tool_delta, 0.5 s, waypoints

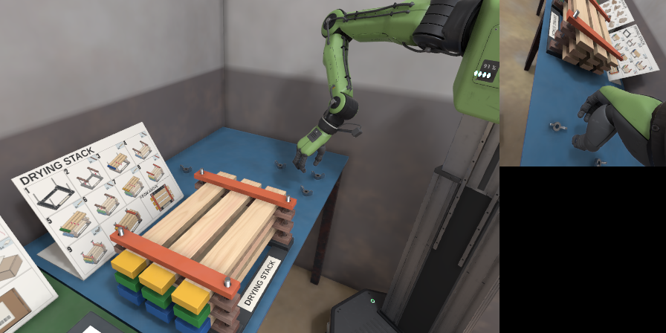R 212 489 874, 8 94 33, -90 21 -37, 34, tips 15 23 124, 24 72 126, 6 71 125, -10 41 66. Base. Camera 609, 1 50 87, 100 -3 0

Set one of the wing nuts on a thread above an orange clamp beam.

R526516586477530488501t500500500i500500500m500500500r500500500 B500500500
